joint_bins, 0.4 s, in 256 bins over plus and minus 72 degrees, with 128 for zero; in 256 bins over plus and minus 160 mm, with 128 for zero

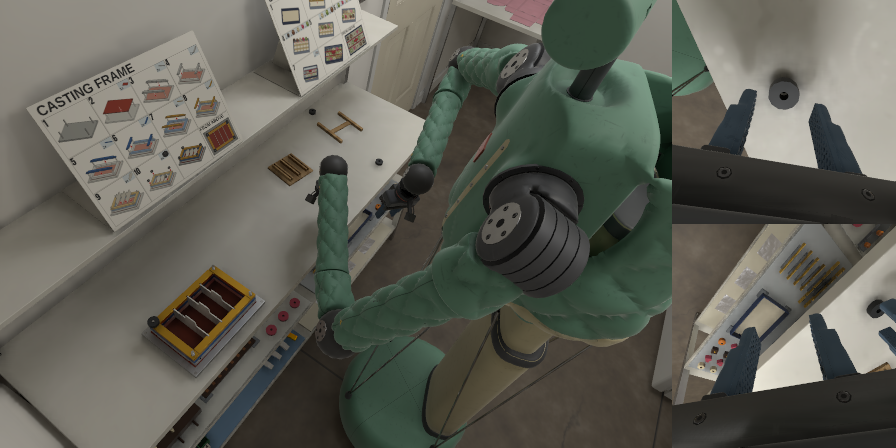R joints 26 63 -90 144 9 -86 -41, 306 -240 933, 28 -8 -96, 76 63 17, 45. L joints 26 5 -69 97 26 -101 -61, 494 -220 866, 0 0 -100, 73 -69 0, 48. Torso joints 941. Base. Camera 308 741 2027, 10 -62 -78, -95 -29 12

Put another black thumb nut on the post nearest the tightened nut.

128 128 128 128 128 128 128 103 128 128 128 128 128 128 128 112 128 128 128 128
